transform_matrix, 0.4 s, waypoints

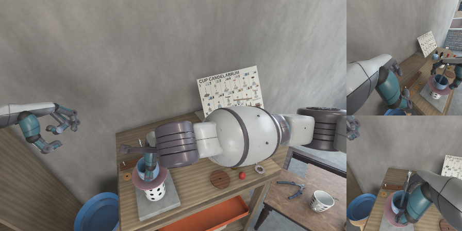R 715 55 218, 19 31 -93, 85 -53 -1, 83, tips 21 6 153, 34 110 155, 9 110 154. L 855 234 346, -30 -29 -91, -69 73 -1, 29, tips 24 -24 133, 24 -92 135, 9 -54 93. Camera 374 142 652, 69 -41 -59, -57 -82 -10
right matrix: 0.490 0.851 0.188 0.715 0.791 -0.525 0.315 0.055 0.367 -0.005 -0.930 0.218; gripper: 0.083; thumb: 0.021 0.006 0.153; index: 0.034 0.110 0.155; middle: 0.009 0.110 0.154
left matrix: -0.662 -0.687 -0.301 0.855 -0.620 0.727 -0.294 0.234 0.421 -0.008 -0.907 0.346; gripper: 0.029; thumb: 0.024 -0.024 0.133; index: 0.024 -0.092 0.135; middle: 0.009 -0.054 0.093

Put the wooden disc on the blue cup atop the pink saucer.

right matrix: 0.490 0.851 0.187 0.710 0.791 -0.525 0.315 0.046 0.367 -0.006 -0.930 0.248; gripper: 0.087; thumb: 0.022 0.004 0.153; index: 0.034 0.112 0.155; middle: 0.009 0.111 0.154
